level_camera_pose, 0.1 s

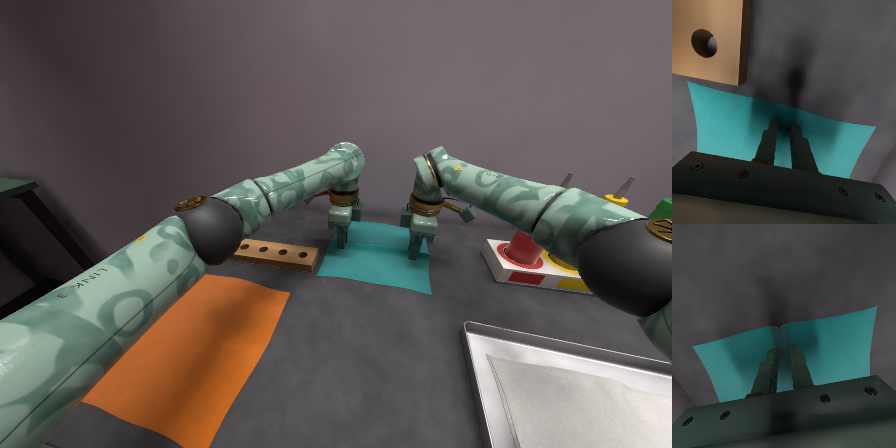R 192 371 422, 0 100 0, -23 0 -97, 18. L 17 371 463, 0 100 1, 23 -1 97, 18. Base. Camera 1234, 0 56 83, 100 0 0
R548593356500600500477500403018 L504593366500600501523499597018 B500500500

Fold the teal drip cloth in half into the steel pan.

R548593356500600500477500403017 L504594366500600501523499597018
